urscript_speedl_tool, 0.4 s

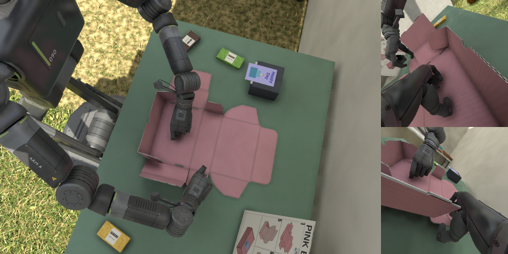R 59 1114 181, 12 96 27, 50 -29 82, 28, tips 15 17 106, 16 77 108, 6 44 74, -10 40 66, -21 39 60. L -15 1153 393, 1 100 0, 20 0 98, 30, tips 14 -16 107, 16 -77 108, 6 -44 74, -10 -40 66, -21 -39 60. Base. Camera 1153, 3 94 33, 100 -3 0

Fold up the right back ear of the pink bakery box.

speedl(in_tool([0.009, 0.039, -0.022, 0.08, -0.02, 0.00]), a=5) # right
rq_move(185) # right
set_thumb([0.005, 0.001, 0.000]) # right
set_index([0.000, 0.000, 0.000]) # right
set_middle([0.000, 0.000, 0.000]) # right
set_ring([0.000, 0.000, 0.000]) # right
set_little([0.000, 0.000, 0.000]) # right
speedl(in_tool([0.000, 0.000, 0.000, 0.00, 0.00, 0.00]), a=5) # left
rq_move(171) # left
set_thumb([0.000, 0.000, 0.000]) # left
set_index([0.000, -0.003, 0.001]) # left
set_middle([0.000, 0.000, 0.000]) # left
set_ring([0.000, 0.000, 0.000]) # left
set_little([0.000, 0.000, 0.000]) # left
set_base([0.000, 0.000, 0.000])
